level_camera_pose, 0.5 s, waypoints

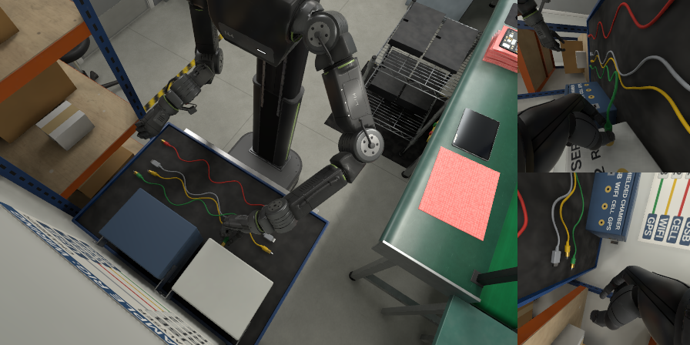R -348 824 539, -81 57 14, -17 0 -99, 13, tips 13 22 105, 13 57 106, 5 37 63, -8 34 56, -18 33 50. L -72 898 209, -45 68 -58, 79 0 -61, 1, tips 14 -31 105, 13 -50 106, 5 -38 52, -9 -36 47, -18 -35 42. Base. Camera 958, 2 90 43, 100 -3 0
R413706385419557514483500401013t500500500i500500500m500500500r500500500l500500500 L482724302455568442579500439001t500500500i500500500m500500500r500500500l500500500 B500500500

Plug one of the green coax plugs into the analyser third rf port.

Rm501500500l500499499 L481725301455568442579500439000t499482493i504520492
